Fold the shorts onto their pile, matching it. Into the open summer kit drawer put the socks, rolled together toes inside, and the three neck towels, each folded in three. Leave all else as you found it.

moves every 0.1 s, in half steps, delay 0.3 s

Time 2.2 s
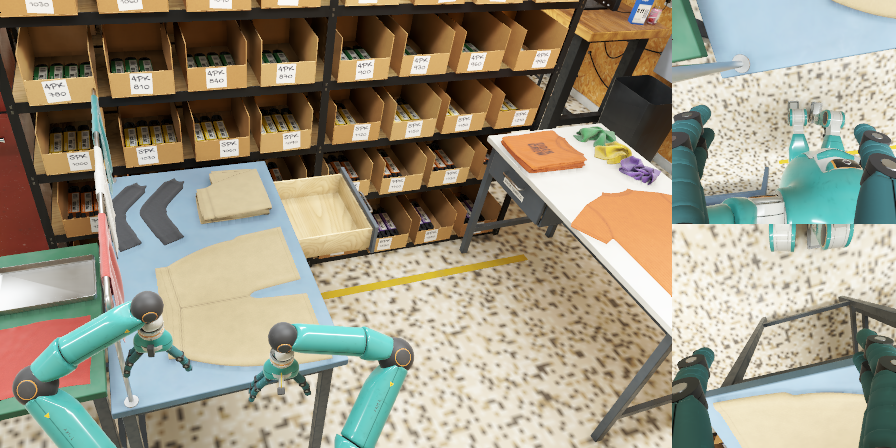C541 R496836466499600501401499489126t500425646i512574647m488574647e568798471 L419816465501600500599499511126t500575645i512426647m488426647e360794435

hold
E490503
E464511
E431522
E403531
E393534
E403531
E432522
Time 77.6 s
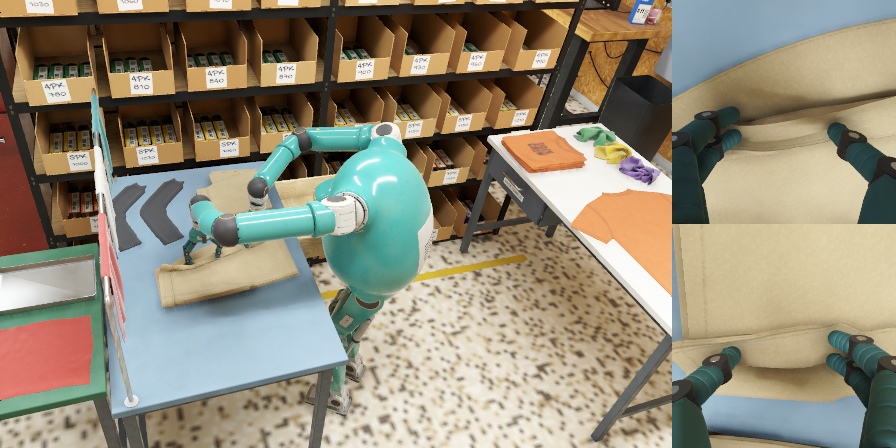C541 R462864645500600500418499443080t500451646i512548647m488548647e498795710 L419864617500600500594500535080t500549645i512452647m488452647e451777556

R491500516 L491500516
R491500518502502500500i500500499 L491500516
R489500520502502498500 L491500518
R489500520500504500500 L489500518
R489500520 L489500518
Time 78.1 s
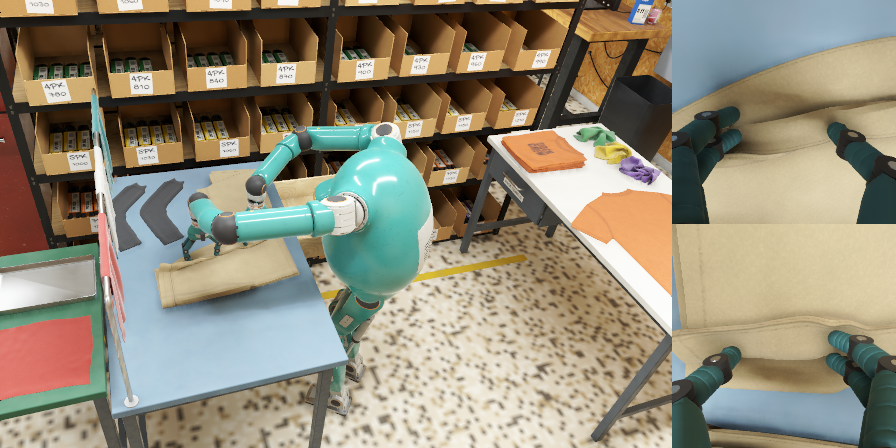C541 R460864649500600500417500445080t500451646i512548647m488548647e499795712 L417864620500600500593500535080t500549646i512452647m488452647e450778560

R491500520500502500500i500500501 L491500518
R489500520500504500500 L491500518
R489500520 L489500518
R489500520500502500500 L489500518
R489500520500502500500 L491500520
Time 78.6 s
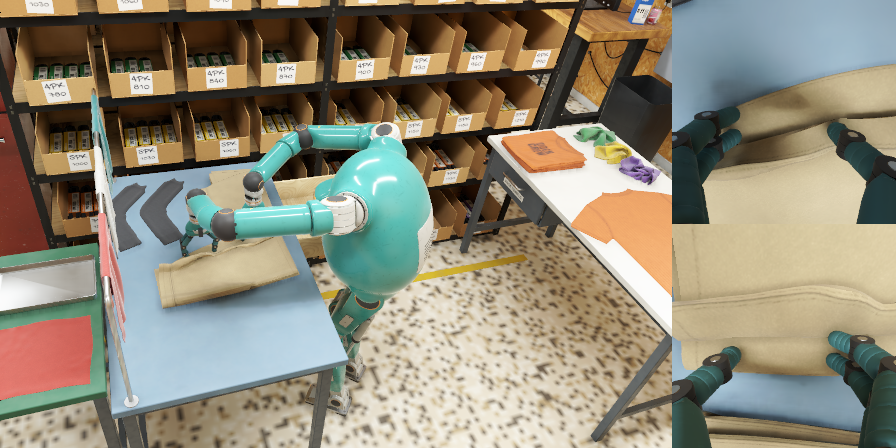C541 R457864655500600500415500447080t500451646i512548646m488548647e500794715 L415864625500600500593500535080t500549646i512452647m488452647e449779565

R489500520500504500500 L491500518
R489496518500504500500 L491496518
R491490518500504500500 L491492516498500500500
R491488518500504500500 L491492518
R493488518500504500500 L493492516
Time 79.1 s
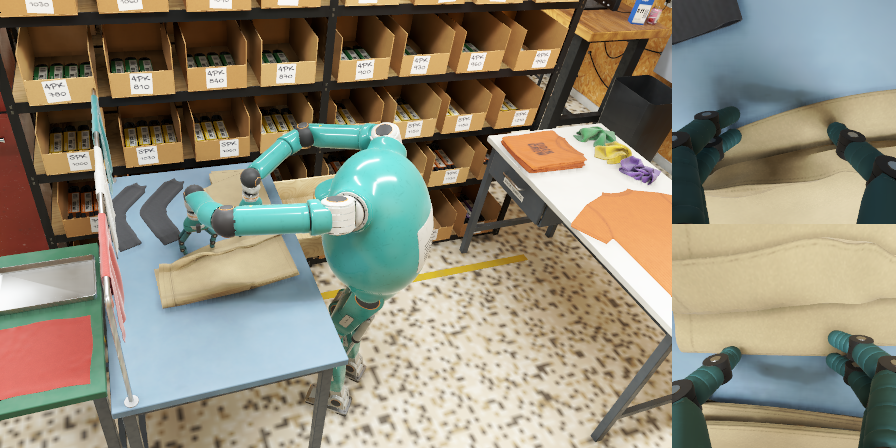C541 R455864660500600500414500449080t500451646i512548647m488548647e500794718 L412864630500600500593500535080t500549646i512452647m488452647e448780569

R496484512500504500500 L496486510
R500480506e498480506 L502480504
R504478502500502500500e498480504 L504478500
R504476504 L504478500
R502476504500504500500 L504480500
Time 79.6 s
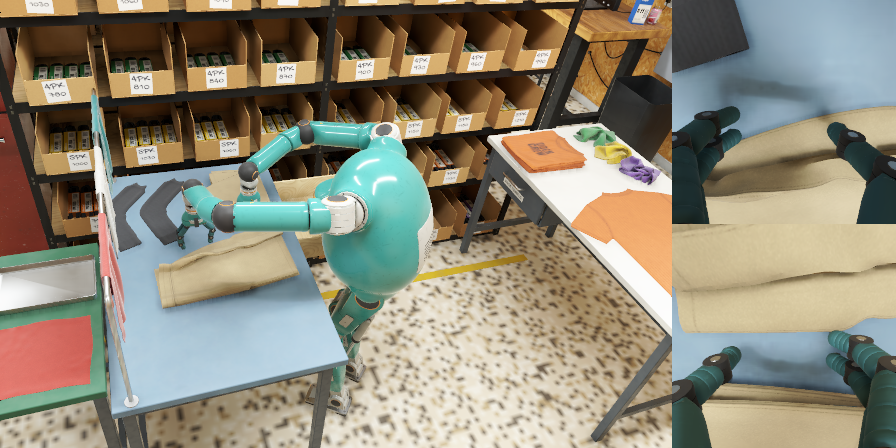C541 R453860664500600500412500453080t500451646i512548647m488548647e501791721 L410861634500600499594500535080t500549646i512452647m488452647e448779574

R502476504 L504478500
R504478502 L504478500
R504478504500502500500 L502478500
hold
L500496500
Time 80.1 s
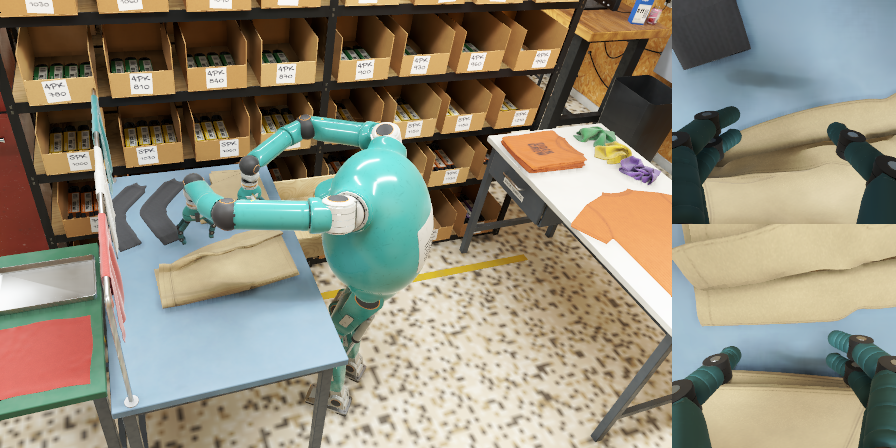C541 R454854665500600500411500454080t500451646i512548647m488548647e501787723 L411855634500600500594500535080t500549646i512452647m488452647e448776572

R500500500
hold
hold
hold
R506500492500486500500t500508500i500492500m500492500 L508500496500486500500t500492500i500508500m500508500
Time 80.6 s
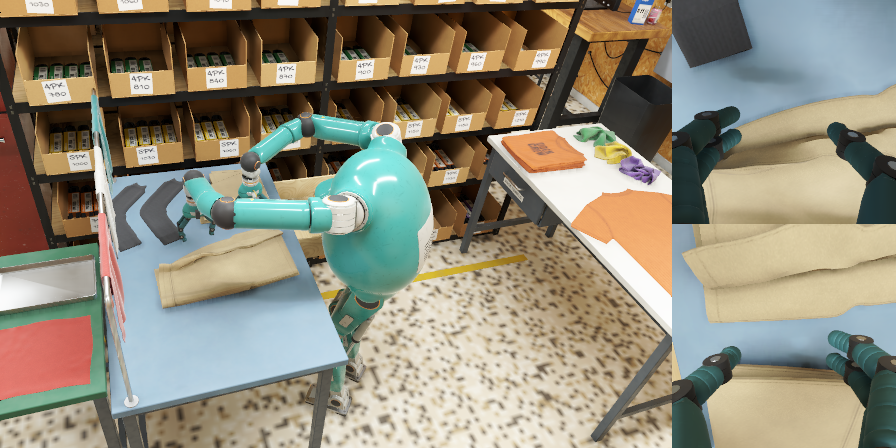C541 R454852666500600500411500455080t500451646i512548647m488548647e501787723 L412853634500600499594500535080t500549646i512452647m488452647e448775572

R513502483502474500500t500512500i500488500m500488500 L516500491500472500500t500488500i500512500m500512500
R517502479502468500500 L520500487502468500500m500512500
R517500481500468500500t500509500i500488500m500488500 L520500487502468500500t500492500i500512500m500512500
R517500481500468498500t500511500i500488500m500488500 L520500487500466500500t500489500i500512500m500512500e501486482
R517502481500468498500t500512500i500488500m500488500 L520500489500466500500t500488500i500512500m500512500e501486486
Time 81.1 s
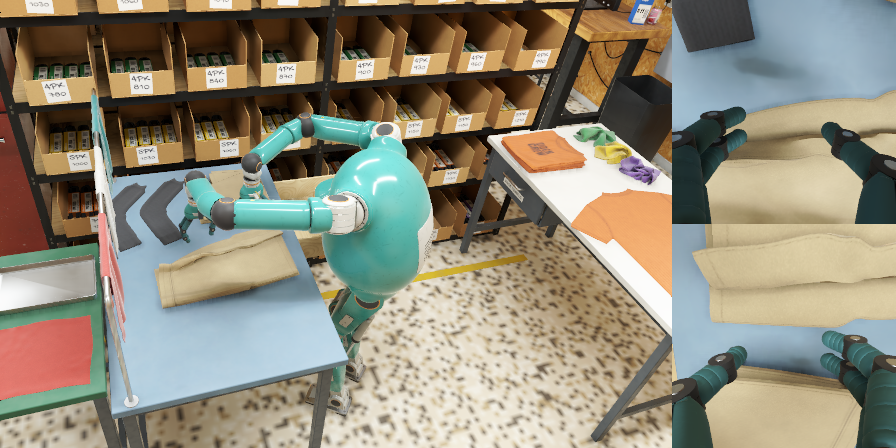C541 R456852663500600500417500444064t500459646i512540647m488540647e501786723 L414853633500600500588500547065t500542646i512460647m488460647e448774570

R517502479500468500500t500502500i500499500m500499500 L518500489500468500500t500488500i500505500m500505500
R517500481500468502500t500508498i500493499m500493499 L518496487500468502500t500494500i500506500m500505500
R517502481500468500500t500504500i500496500m500496500 L520500487500468500500t500496499i500504499m500503499
R517502481500468498500t500510497i500493498m500493498 L518500487500468500500t500490497i500510498m500510498
R517500481500468500500t500517494i500487496m500487496 L518500489500468500500t500496499i500502499m500502499
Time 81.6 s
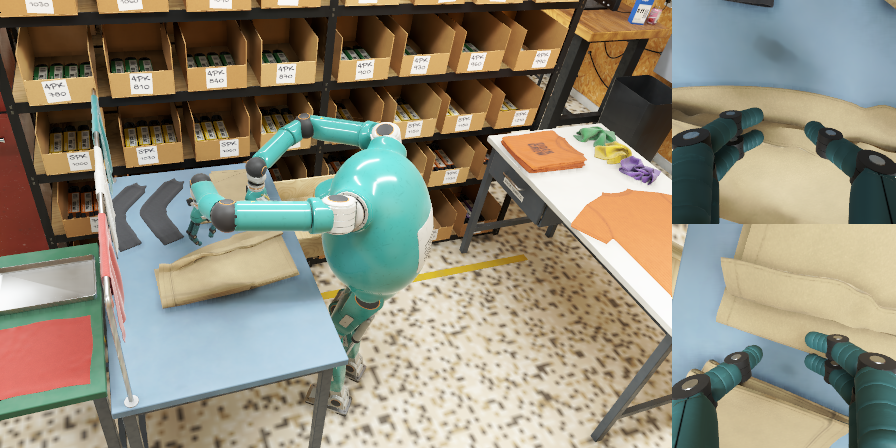C541 R461852658500600501440500420041t500471646i512528647m488528647e500786721 L419853629500600500567500574035t500526646i512473647m488473647e449771564

R517500481500468500500t500504499i500497499m500497499 L520500489500466500500t500492498i500505499m500505499
R517502479500468500500t500507499i500493499m500493499 L520500487500466500500t500505501i500497501m500498501
R517504479500468500500t500491504i500506502m500506502 L518502487500468500500t500505501m500498501
R515504481500468500500i500505502m500505502e496494490 L518504487500468500500
R513506481500470500500 L520506489500468500500
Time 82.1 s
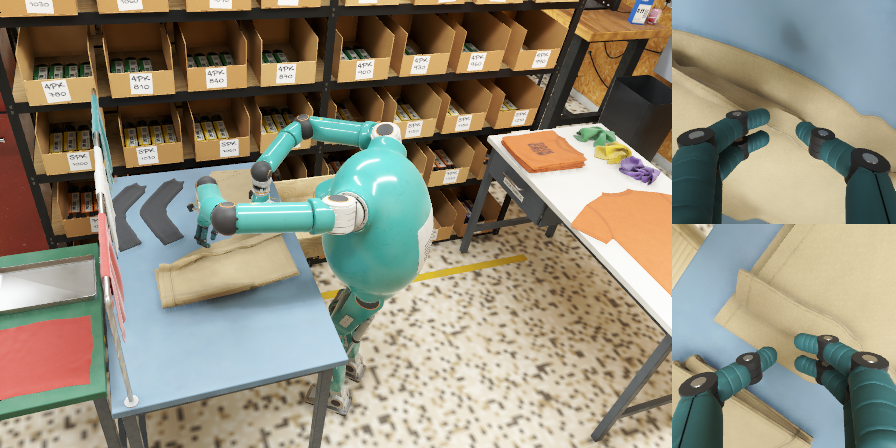C541 R466852652500600501466501406017t500483643i512518645m488518645e499787718 L424852626500600500541500591022t500518644i512480646m488480645e450770560

R513508479500470500500m500503501 L520508489500468500500
R515508479500470498500 L520510487500468500500
R513508479500470498500 L518508487500466500500
R513508479500470500500 L518508487500466500500
R513508479498470500500 L520508489500468500500
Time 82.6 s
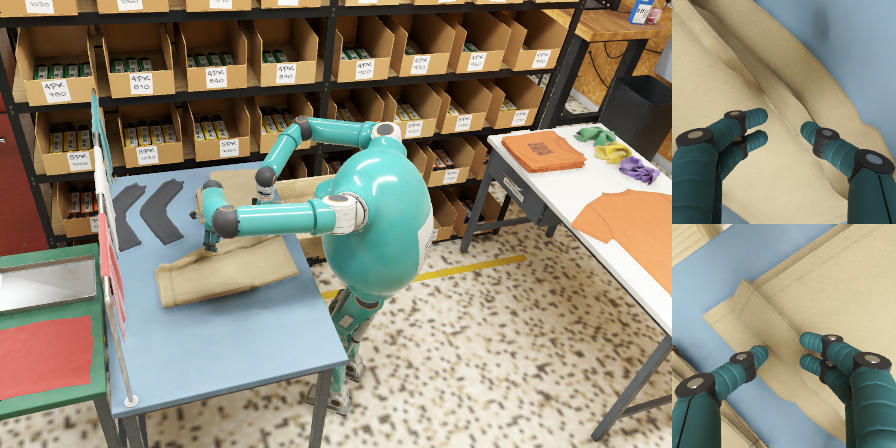C541 R470854647500600501495501400029t500477645i512522647m488522647e498787715 L429854623500600500512500599030t500524645i512477647m488477646e451770556

R513508481498470500500 L518508489500468500500
R515508481500470500500 L518508489500468500500
R515508479500468500500 L520508487500468500500
R513508479500468500500 L520508487500468500500e504494490
R511510480500470500500 L518512487500468500500
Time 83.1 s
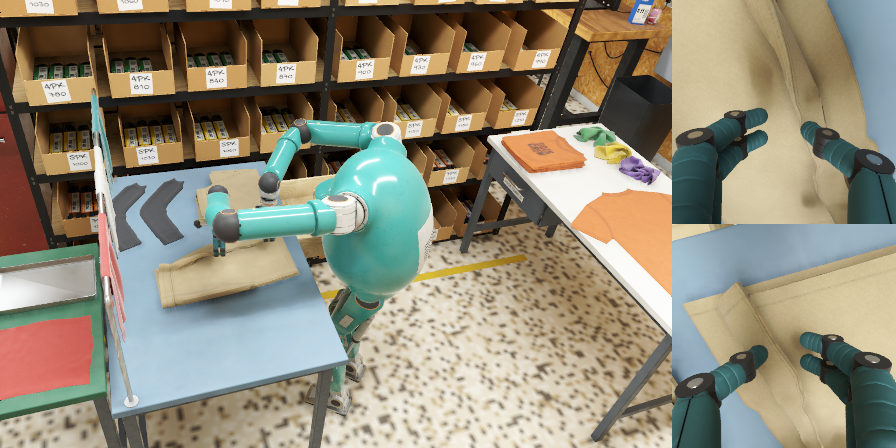C541 R473856642500600500520501402029t500476645i512523647m488523647e497787712 L434856620500600500484500599030t500524645i512477647m488477646e452770553

R509524484500476500500 L514524489500474500500
R508536490500482500500 L510536492500480500500
R506528496500490500500 L504528496500488500500
hold
hold
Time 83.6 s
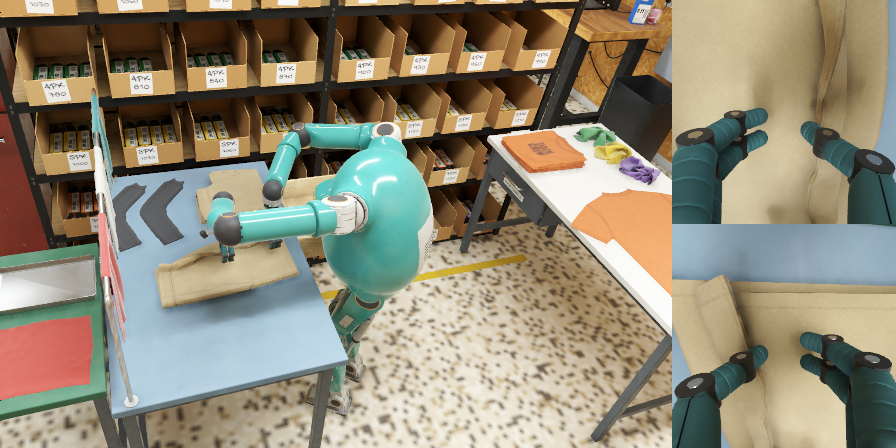C541 R476862637500600501546501411029t500476645i512523647m488523647e496790707 L439862617500600500456500590030t500524645i512477647m488477646e453772550

hold
R500508500498500498500 L502506500
R500514502 L502512500500502500500
R500510502 L500510500
hold
R500500500 L500500500
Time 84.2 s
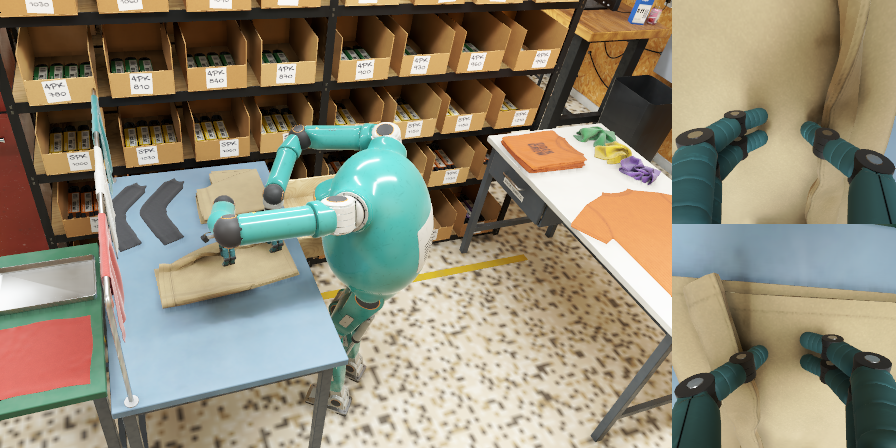C541 R476864637500600500548500412029t500476645i512523647m488523647e497792708 L439864617500600500455500589030t500524645i512477647m488477646e453773550

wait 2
R500502500
R500504500 L500502500
R500504500 L500504500
R500504500 L500504500
Rt500499500 L500504500
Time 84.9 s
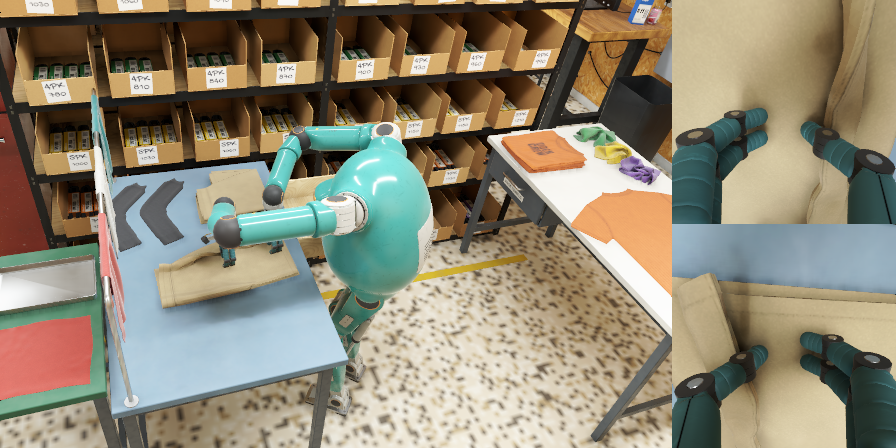C541 R476865637500600500548500412029t500476645i512523647m488523647e497792707 L439865617500600500455500589030t500524645i512477647m488477646e453774551

hold
hold
R500504500m500501500
Ri500501500
Lt500500501
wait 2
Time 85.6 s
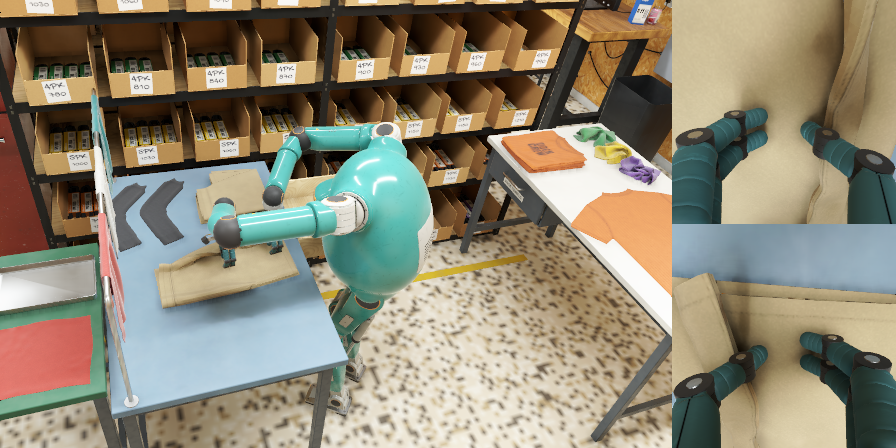C541 R477866637500600500548500412029t500476645i512522646m488522646e497793707 L439865617500600500455500589029t500524646i512477647m488477646e453774551

Rt500494501i500506501m500506501 Lt500505500i500495500m500495500
R498502504t500484500i500516500m500517500 L498502502t500515500i500485500m500485500
R496502506t500472499i500528499m500528499 L496502504t500527499i500474499m500473499
R496502506t500462497i500539497m500539497 L496502506t500538498i500463498m500463498
R496504504t500458494i500545494m500545494 L496502506t500541495i500457495m500456495
R496502506t500454490i500545491m500545491 L496502508t500549489i500458492m500458492
R496502506t500464490i500540488m500540488 L496502508t500541488i500463490m500463490
R496500506t500483495i500511500m500511500 L496500506t500520494i500489500m500491500
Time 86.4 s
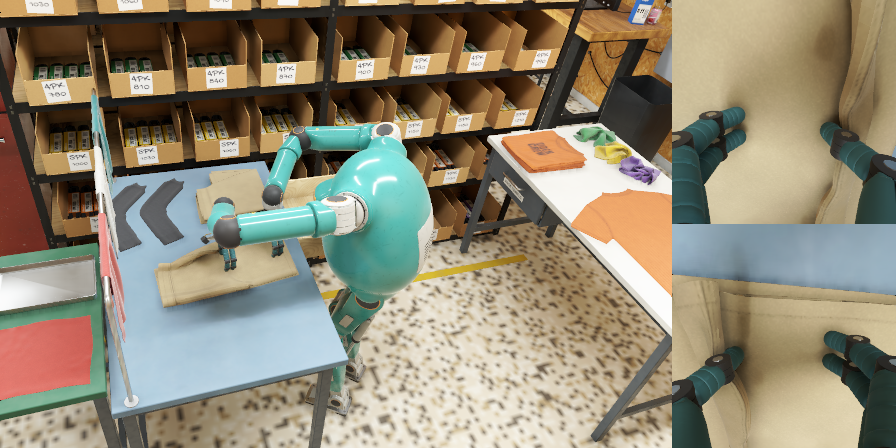C541 R476866638500600500548500412101t500441644i512558645m488558645e497793708 L438865617500600500455500589094t500555645i512444646m488443646e452774552

R496502506t500500501i500491506m500491506 L496500506t500494505i500505505m500506505
R498502506t500514508i500481510m500482510 L498502506t500484510i500514508m500514508
R498504506t500514508m500487506 L498504504t500486508m500510505
R496504506t500512507 L496504504i500506503
R496504506i500496502m500495502 L496504506t500495503
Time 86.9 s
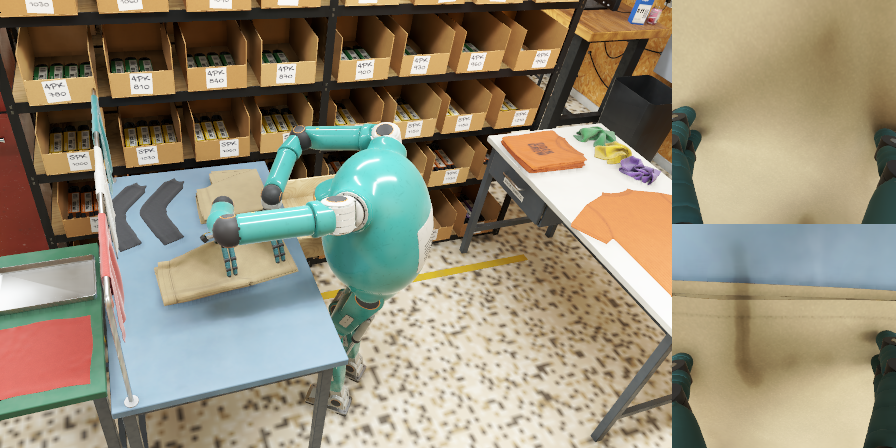C541 R475866640500600500548500412126t500413639i512581644m488581644e497793709 L437866619500600500455500590126t500583641i512420644m488421644e452775553

R496506506t500505503i500495502m500495502 L498506506t500495502i500503501m500503501
R496506506t500505502m500495502 L498504506i500504501m500503502
R496504506i500495502m500495502 L496504506t500496501m500504502
R496504508t500504501m500495502 L496504506
R496504508m500495502 L496504506i500503501
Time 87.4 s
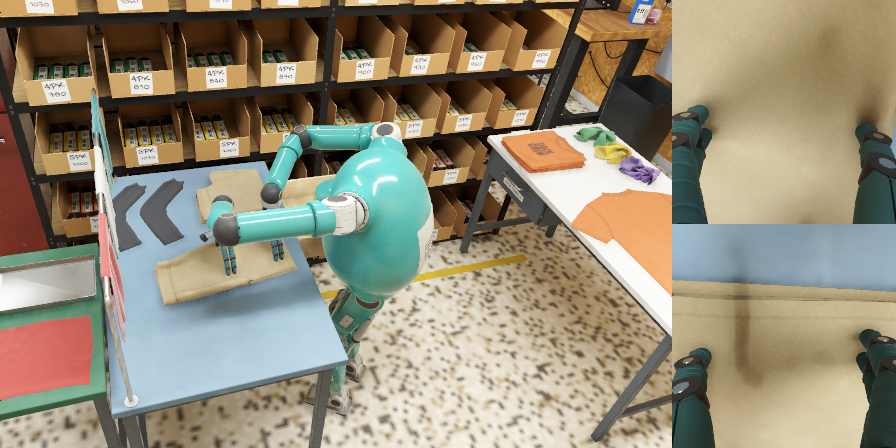C541 R474866641500600500548500412126t500423645i512576646m488576646e498793710 L437866621500600500455499589126t500576645i512424646m488424646e451775554

R496504508 L496504506m500504502
R494504508 L496504506
R494504508i500497501 L496502506t500500501i500502501
R496504508t500499500 L496502508t500501500m500504501
R496504508 L496502508
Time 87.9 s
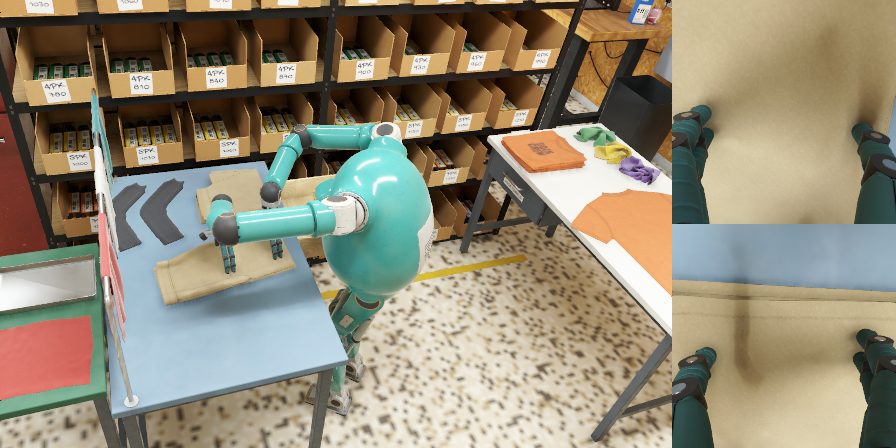C541 R474866642500600500548500412126t500427646i512574647m488574647e498792711 L436866622500600500455499589126t500573646i512426646m488425647e451776555

R496504508i500498501 L496502508i500501501
R496504508t500499500 L496502508
R496504508i500499501m500498501 L496502508t500501500
R496504508 L496504506m500501500
R496504506i500499500 L496502506i500501500
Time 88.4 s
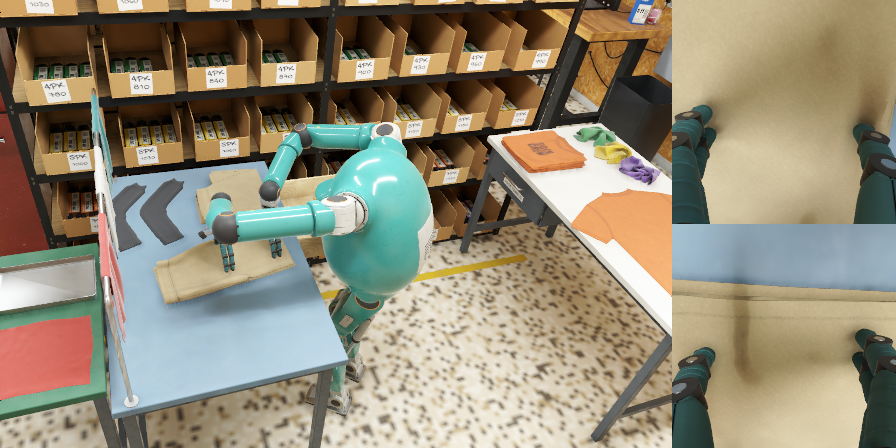C541 R473866644500600500548500412126t500426646i512573647m488573647e498792713 L435865624500600500455500589126t500574646i512427647m488427647e451776557

R496504506 L498502506
R496504508 L496504508m500501500
R496504508m500498501 L496504508m500500501
R496504506 L498502506
R496504506 L498502506t500499500
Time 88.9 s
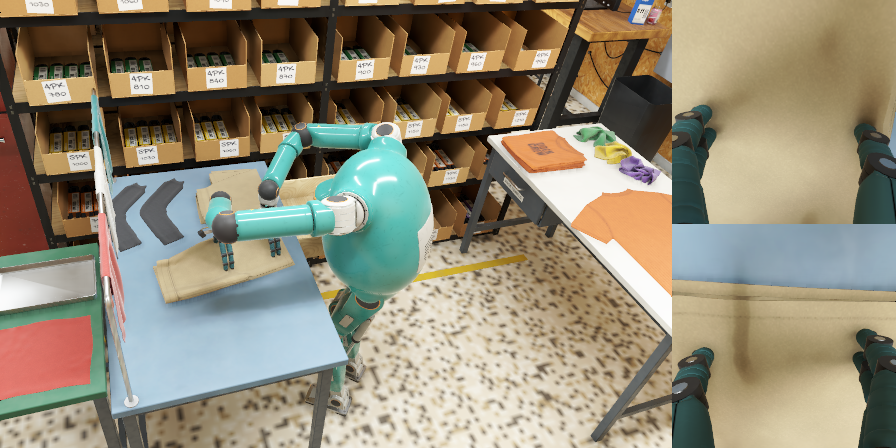C541 R472866645500600500548500412126t500425646i512574647m488574647e498792714 L434866625500600500455500589126t500576646i512427647m488427647e450776559

R496504508 L496504506i500500501m500501500
R496504508 L496504506i500500501
R496504508 L496504506i500501500
R496504508 L496502506i500501500
L498502504
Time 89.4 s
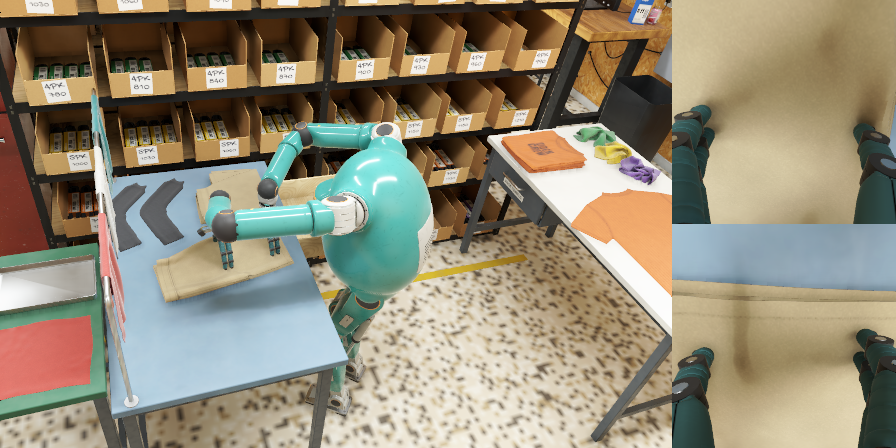C541 R471866647500600500548500412126t500425646i512574647m488574647e499792715 L434866627500600500455500589126t500575646i512425647m488426647e450777560

Li500501500
Ri500499501
hold
R500500502t500505499i500495500m500494500 L500500500t500496500i500505500m500505500
R500480502500504500500t500512500i500488500m500488500 L502480498500504500500t500488500i500512500m500512500
R498460504500508500500 L504460496498508500500i500512500m500512500
R486462507500518500500t500511500i500490499m500490499 L507462486498518500500t500490500i500511500m500511500
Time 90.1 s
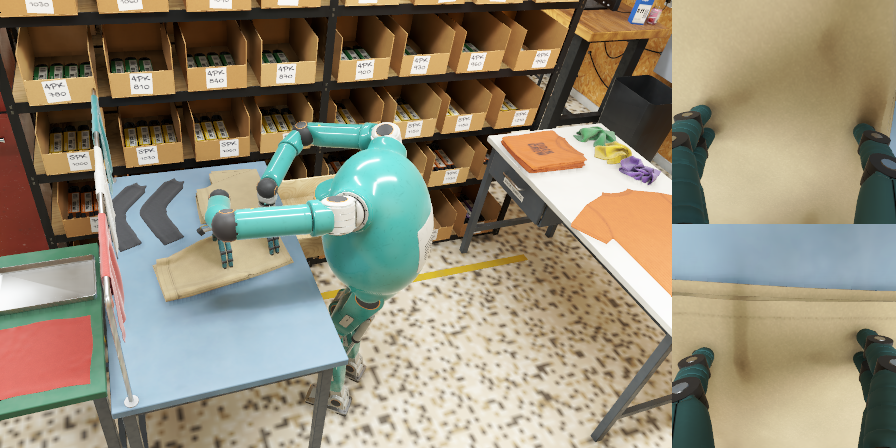C541 R470866648500600500548500412126t500426646i512573647m488573647e499792715 L433865628500600500455500589126t500574646i512427647m488427647e450777561

R478478513500528500500t500508499i500490499m500490499 L513478475500528498500t500493500i500511500m500511500
R472488513500534500500t500506500i500489500m500489500 L515490469500532498500t500494500i500511500m500511500
R471490515500534500500t500505500i500488500m500488500 L517490471500532498500t500494500i500511500m500511500
R471490515500534500500t500506500i500489500m500489500 L517490469500532500500t500494500i500511500m500511500
R471490515500534500500t500507500i500495500m500495500 L517490469500532500500t500493500i500504500m500504500
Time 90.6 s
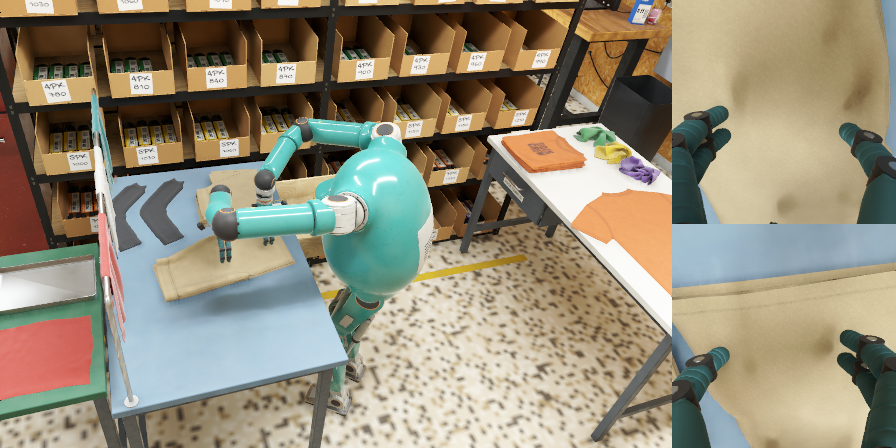C541 R466858650500600500530500405096t500442645i512555646m488555646e499788717 L436858623500600500473500596096t500559646i512445647m488445647e451772555

R471490515500534500500t500508500i500496500m500496500 L517490469500532498500t500492500i500504500m500505500
R471490515500534500500t500508500 L517492469500532498500t500491500i500502500m500502500
R471490515500534500500t500507501i500491500m500491500 L515492469500532500500i500508500m500508500
R470492513500534500500t500499500i500499500m500499500 L515490471500534500500t500501500i500502500m500501500
R470496505502534500500t500499500i500499500m500499500 L517494477500534498500t500499500
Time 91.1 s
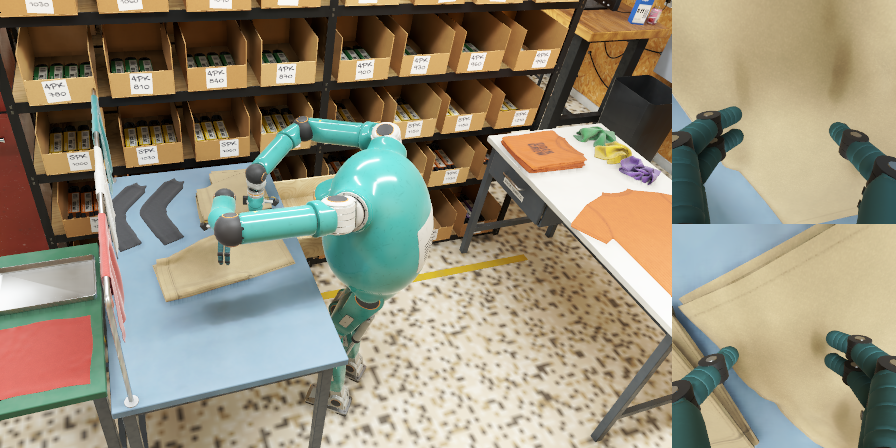C541 R458855655500600500498500400077t500451646i512545647m488545647e499787717 L440855615500600500503500600077t500549646i512455647m488455647e455769547

R472500497502534500500t500501499i500503500m500503500e493494480 L517500485498534498500t500491499i500505499m500505499
R472502493500536500500 L516502489498534500500t500498500i500498500m500499500
R470502491500536500500 L516502489500534500500e506492494
R472504491500534500500t500501500 L516504489500534498500m500496500
R472502491500534502500 L514502491500534498500t500502500
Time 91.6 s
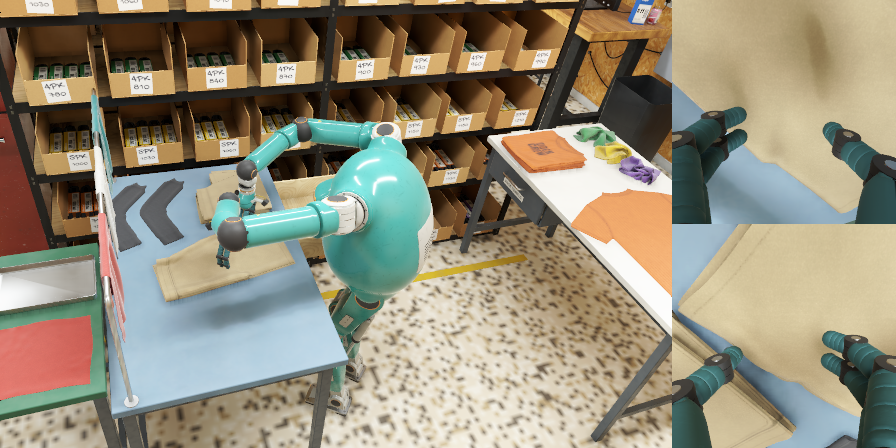C541 R451854656500600500466500406072t500454645i512543647m488543647e497787713 L444854609499600500535501594065t500542646i512460646m488460646e457767541

R472504491500534502500 L516504491500534500500
R470502489500534502500 L516502491500534500500
R470502489500534500500 L516502491500534498500
R472502491500534500500 L516504489500534498500
R472502491500534500500 L516504489500534500500
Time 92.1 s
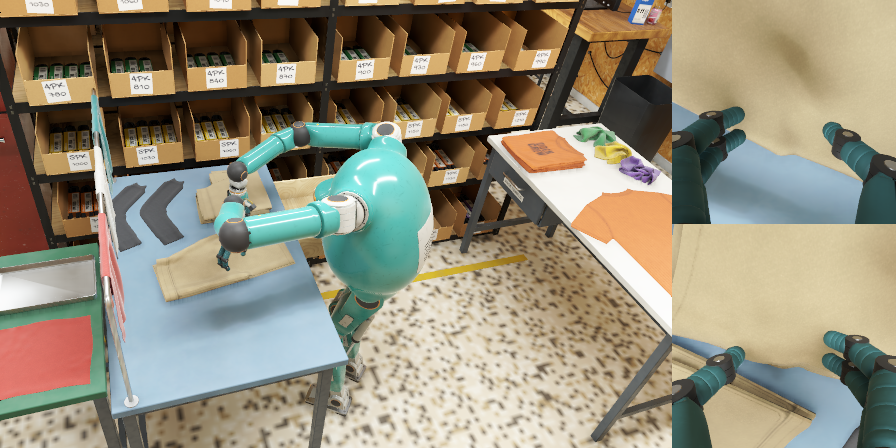C541 R443855653500600500440500420072t500455645i512544647m488544647e496787707 L448855607499600500560501580072t500545646i512456647m488456646e458766539

R472502491500534502500 L516502491500534500500
R472504491500534502500 L516502491500534500500
R472506491500534500500 L514506489500534500500
R480522491500524500500 L510524492500526498500
R490538492500514502500 L506538496500514498500e492514510
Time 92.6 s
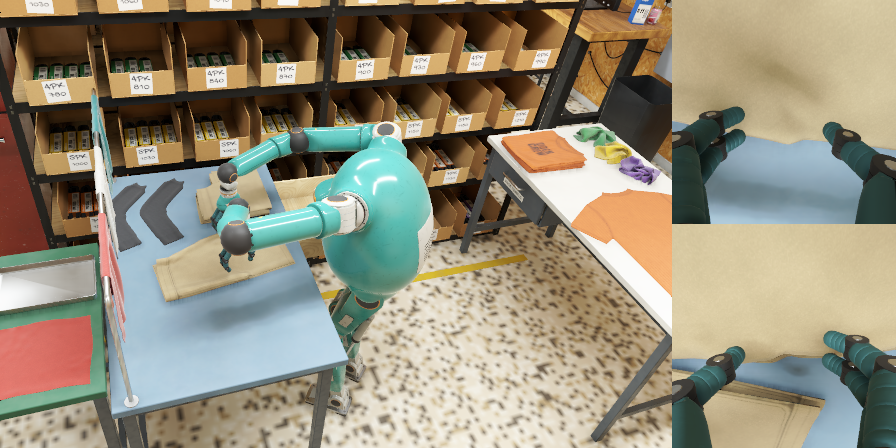C541 R435856651500600500416500446072t500455645i512544647m488544647e494788696 L453855604499600500584501554072t500545646i512456647m488456646e460766536

R498532496 L502530498500506500500
hold
R500498500500500500500
hold
hold
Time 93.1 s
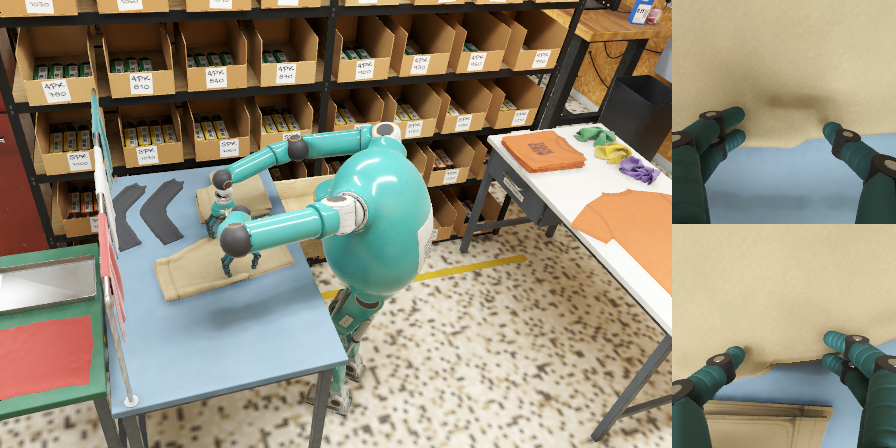C541 R432861649500600500410500457072t500455645i512544647m488544647e494791690 L454861603500600500591500542072t500545646i512456647m488456646e460768537

R502506496 L500506502
R502510494 L500510502
R502512492 L500512502
R502510494 L498510502
R504512494 L498510500
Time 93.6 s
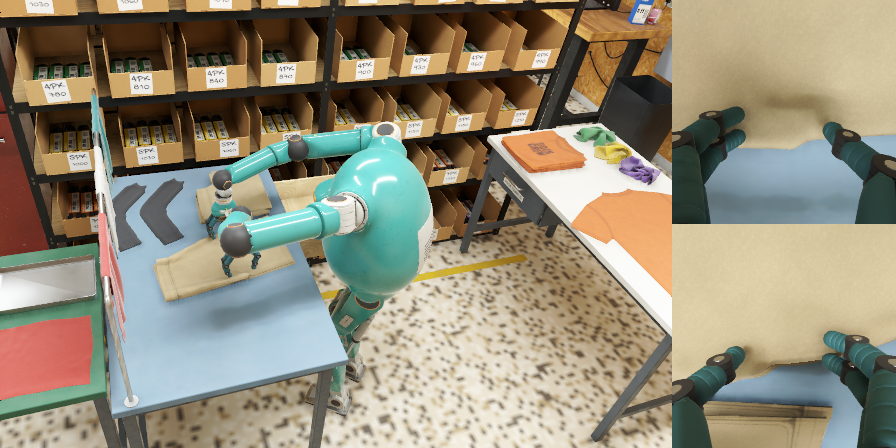C541 R433862649500600500410500457072t500455645i512544647m488544647e494792689 L454862603500600500591500542072t500545646i512456647m488456646e459769537

R504510494 L500510500
R502506496
R500502498 L500502500
hold
hold
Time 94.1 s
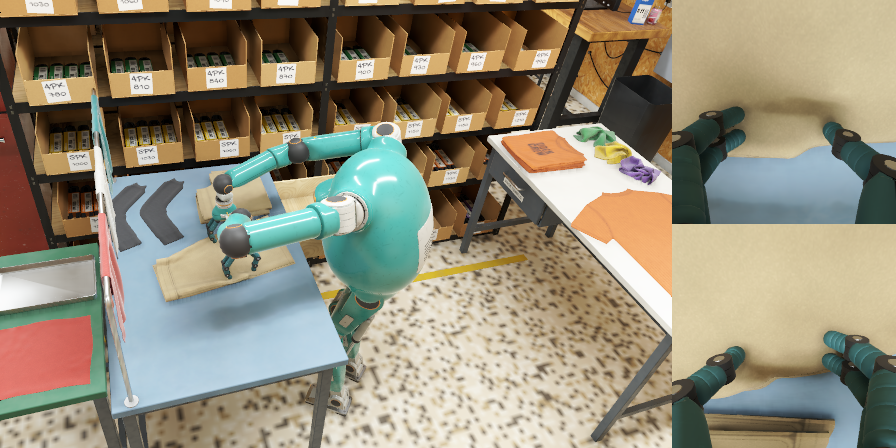C541 R433865647500600500410500457072t500455645i512544647m488544647e495793688 L454865603500600500591500543072t500545646i512456647m488456646e459770538

hold
R500502500 L500504500
R500506500 L500506500
R500508500 L500506500
R500508500 L500506500t500500499
R500510500 L500506500
R500508500 L500506500
